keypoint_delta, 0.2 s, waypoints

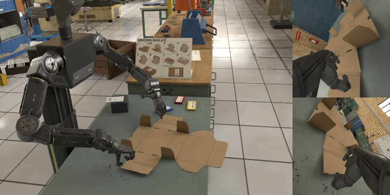R -144 855 1094, 17 98 -14, 82 -6 57, 27, tips 16 13 90, 13 68 91, 5 37 63, -8 34 56, -18 33 50. L 34 855 1515, 23 97 -2, -16 6 99, 26, tips 16 -14 90, 13 -68 92, 5 -37 62, -8 -33 55, -18 -33 50. Base. Camera 900, -3 43 90, 100 6 0

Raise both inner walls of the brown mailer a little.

R508494518488493476496501480t497498500i500500500m500500499r500499499l500500500 L493494482509493525511501516t497502501i500500500m500500500r500500500l500500499 B500500500
